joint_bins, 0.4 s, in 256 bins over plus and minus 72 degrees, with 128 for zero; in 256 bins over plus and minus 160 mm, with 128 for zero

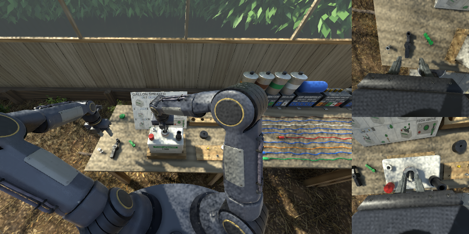R joints -42 44 -2 90 -27 53 56, 457 67 239, 19 -1 -98, -2 -100 0, 21. L joints 41 27 21 94 -33 57 -5, 438 422 194, 0 -1 -100, 0 -100 1, 47. Torso joints 507. Base. Head 0 49. Camera 51 2 798, 66 0 -75, 0 -100 0

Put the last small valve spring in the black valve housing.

128 127 128 128 128 130 127 48 128 128 128 128 128 128 128 109 128 128 128 128 128 128
